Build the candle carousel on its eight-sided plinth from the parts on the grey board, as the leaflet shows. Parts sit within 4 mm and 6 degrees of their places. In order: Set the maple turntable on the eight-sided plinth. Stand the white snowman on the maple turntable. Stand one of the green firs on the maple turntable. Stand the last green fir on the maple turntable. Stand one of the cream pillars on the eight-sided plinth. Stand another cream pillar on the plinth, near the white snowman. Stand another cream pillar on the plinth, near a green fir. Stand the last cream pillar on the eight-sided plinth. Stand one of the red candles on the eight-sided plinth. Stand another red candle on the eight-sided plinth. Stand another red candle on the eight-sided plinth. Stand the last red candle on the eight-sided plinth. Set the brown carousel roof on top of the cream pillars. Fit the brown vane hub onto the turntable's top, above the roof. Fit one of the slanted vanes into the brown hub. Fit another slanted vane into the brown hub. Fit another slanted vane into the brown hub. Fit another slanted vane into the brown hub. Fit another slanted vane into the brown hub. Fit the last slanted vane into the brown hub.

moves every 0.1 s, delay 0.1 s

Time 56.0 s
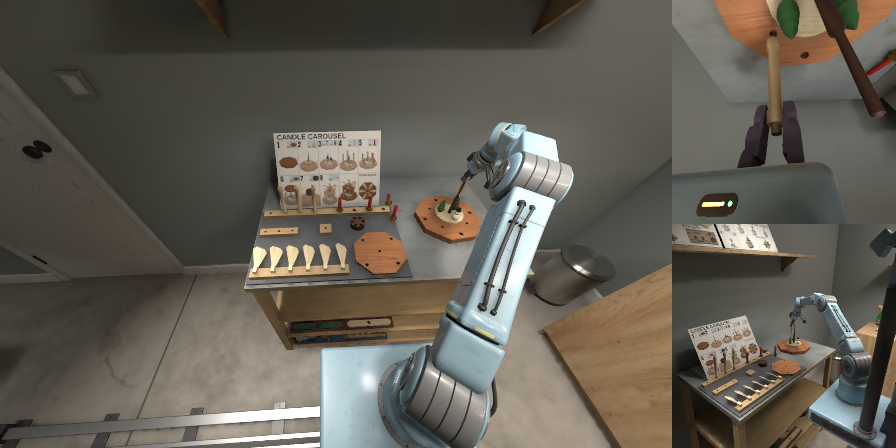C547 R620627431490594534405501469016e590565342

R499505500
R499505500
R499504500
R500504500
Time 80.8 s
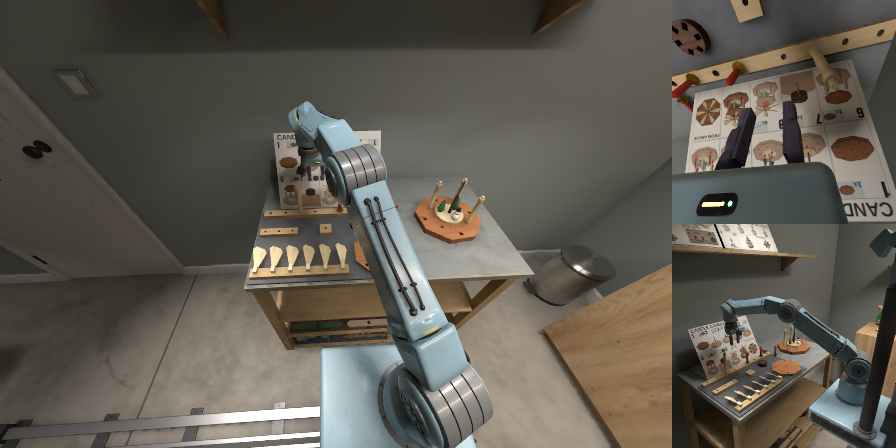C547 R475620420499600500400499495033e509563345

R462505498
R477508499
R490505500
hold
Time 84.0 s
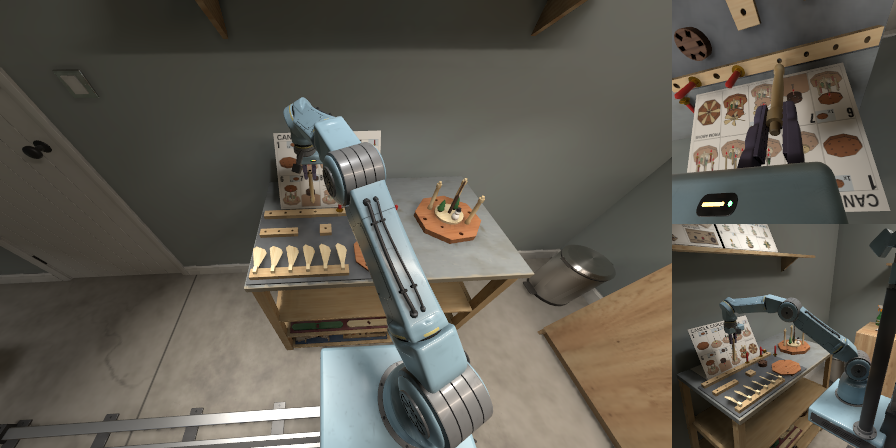C547 R479615417499600500400499495016e508561343

R564490490
R565495491
R564498491
R564500490500500500500
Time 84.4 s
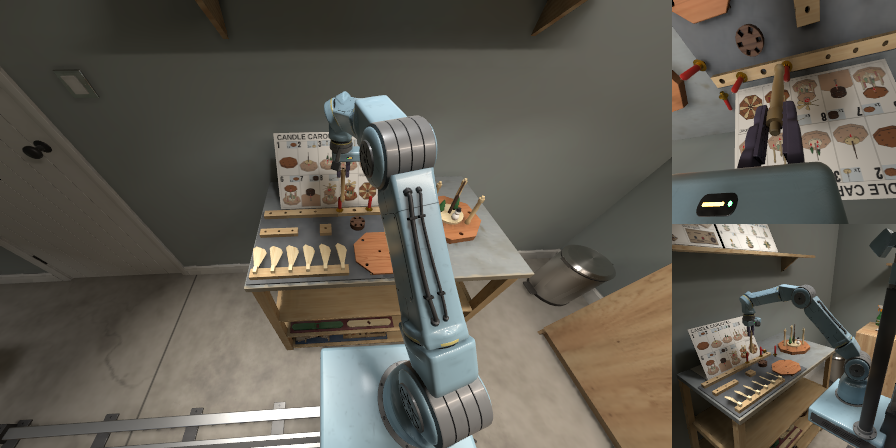C547 R507612413499600500400499495016e524547336

R564500490
R565499491
R564500491
R565500490
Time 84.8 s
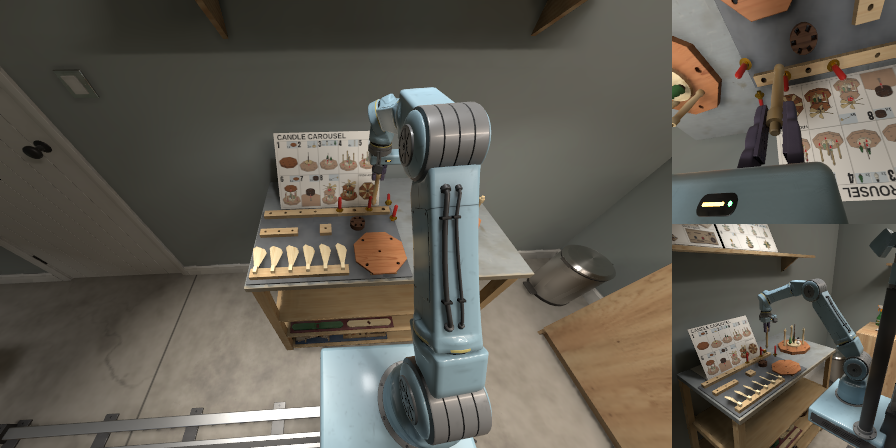C547 R535612409499600500400499495016e537540331

R565500490
R565501491
R563504491
R563511490
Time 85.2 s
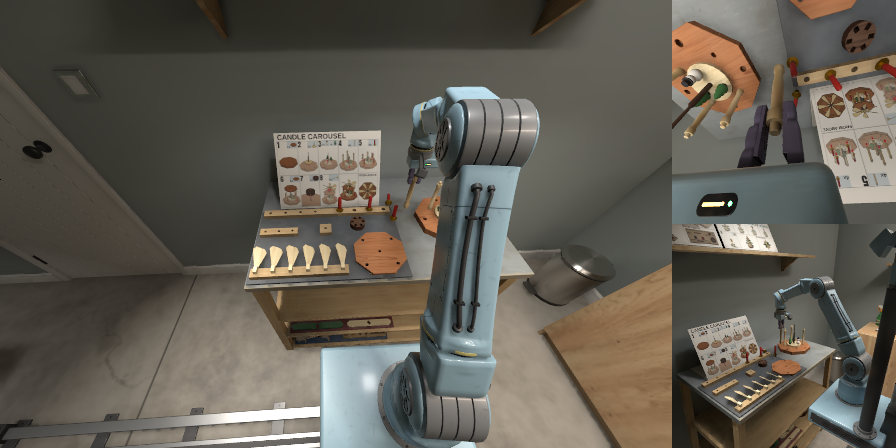C547 R564612405499600500400499495016e549537328

R561518491
R556525492
R548528493
R536526495
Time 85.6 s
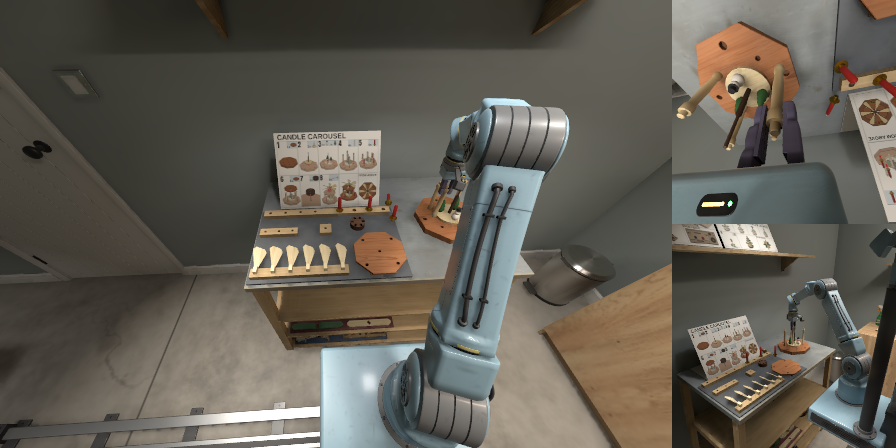C547 R590621401499600500400499495016e561540330

R523519497
R511510498
hold
hold
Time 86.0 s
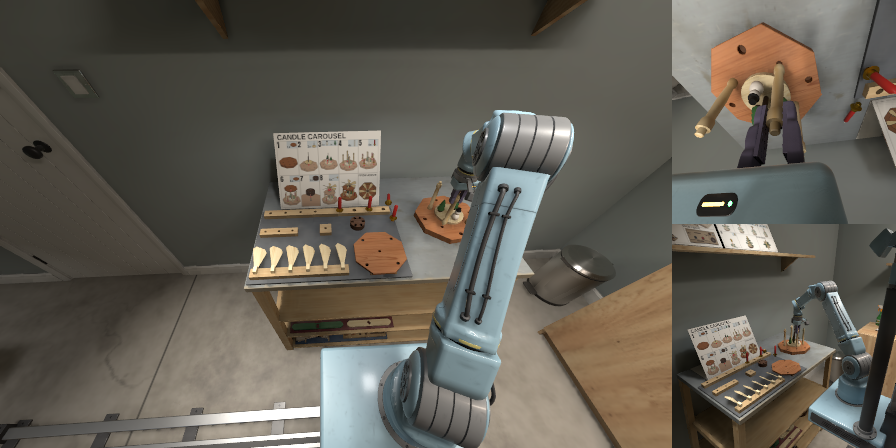C547 R599628400499600500400500495016e567544333

hold
R500500500
R500502500
R501505500
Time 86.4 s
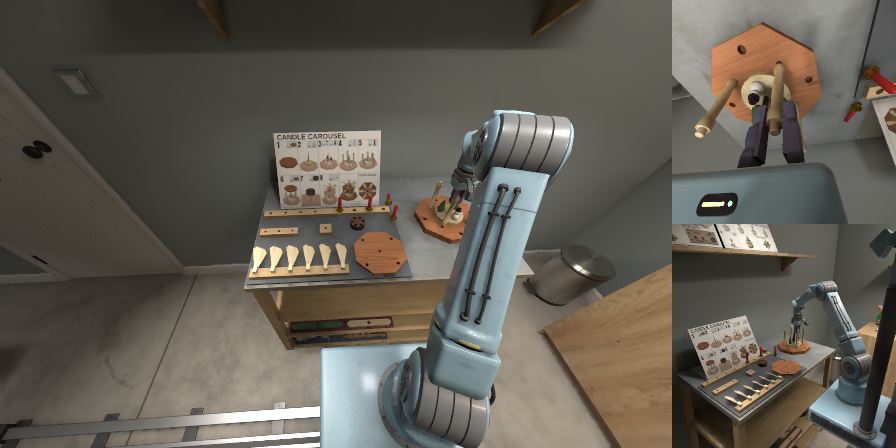C547 R599628400500600500400500495016e567544333

R501506500
R500506500
R500505500
R500505500
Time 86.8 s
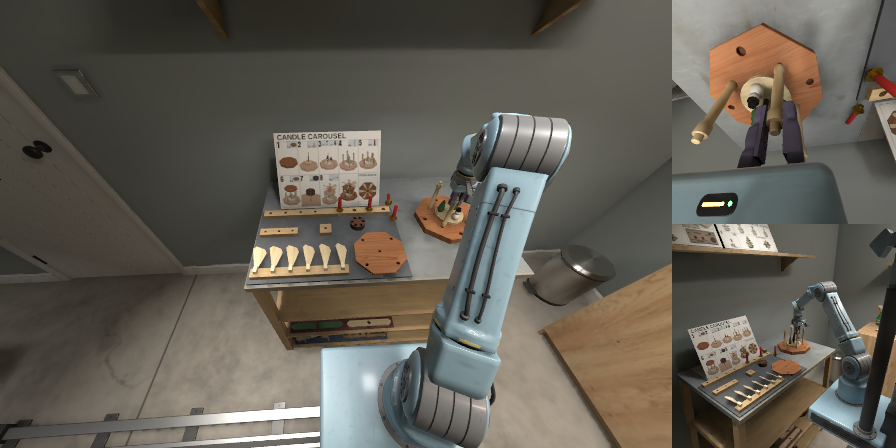C547 R599631400500600500400500495016e568545333

R500505500
R500505500
R500505500
R500505500
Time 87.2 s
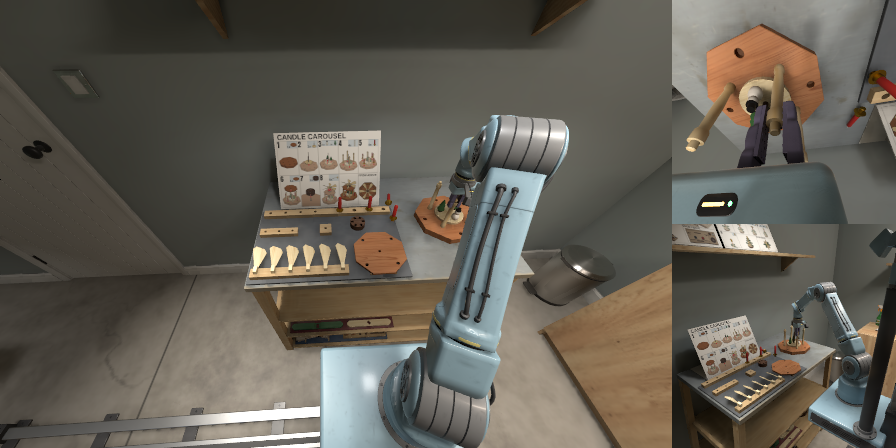C547 R599633400500600500400500495016e568545334

R500504500
hold
hold
R500501500500500500510
